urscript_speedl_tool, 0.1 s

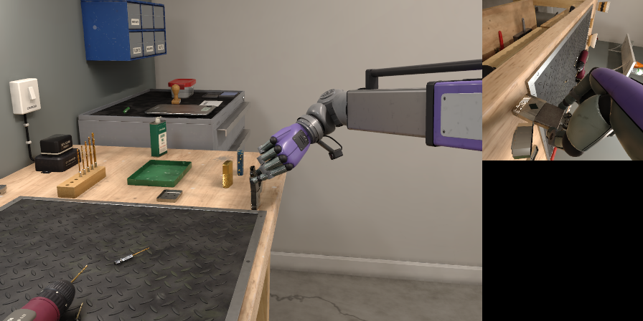R 34 302 906, -80 58 15, -17 2 -98, 13, tips 15 22 122, 15 67 123, 7 33 70, -8 29 64, -17 31 56. Camera 368, 0 28 96, 100 0 0

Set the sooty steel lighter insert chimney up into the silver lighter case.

speedl(in_tool([0.005, 0.002, -0.002, 0.11, -0.30, -0.08]), a=5)
rq_move(255)
set_thumb([0.000, 0.000, 0.000])
set_index([0.000, 0.000, 0.000])
set_middle([0.000, 0.000, 0.000])
set_ring([0.000, 0.000, 0.000])
set_little([0.000, 0.000, 0.000])
